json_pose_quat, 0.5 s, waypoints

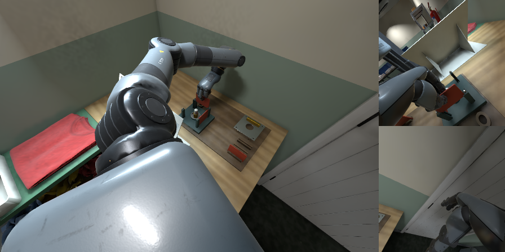R 602 1 560, 0 0 -100, 100 0 0, 96, tips 17 -13 122, 29 106 123, 6 107 125, -18 107 121. L 445 521 149, -7 0 -100, 96 26 -7, 0, tips 16 -40 123, 24 -55 124, 6 -54 124, -13 -42 57. Base. Head 59 55. Camera 88 62 698, 30 49 -82, 86 -51 0
{"right": {"position": [0.602, 0.001, 0.560], "rotation": [0.000, -0.707, -0.707, 0.000], "gripper": 0.096, "thumb": [0.017, -0.013, 0.122], "index": [0.029, 0.106, 0.123], "middle": [0.006, 0.107, 0.125], "ring": [-0.018, 0.107, 0.121]}, "left": {"position": [0.445, 0.521, 0.149], "rotation": [0.027, -0.607, -0.794, 0.023], "gripper": 0.000, "thumb": [0.016, -0.040, 0.123], "index": [0.024, -0.055, 0.124], "middle": [0.006, -0.054, 0.124], "ring": [-0.013, -0.042, 0.057]}, "base": [0.000, 0.000, 0.000], "head": [1.030, 0.959]}

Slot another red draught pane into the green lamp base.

{"left": {"position": [0.445, 0.521, 0.094], "rotation": [0.027, -0.607, -0.794, 0.024], "thumb": [0.018, -0.050, 0.120], "index": [0.024, -0.048, 0.122], "middle": [0.006, -0.050, 0.122], "ring": [-0.013, -0.043, 0.057]}, "head": [1.030, 0.958]}
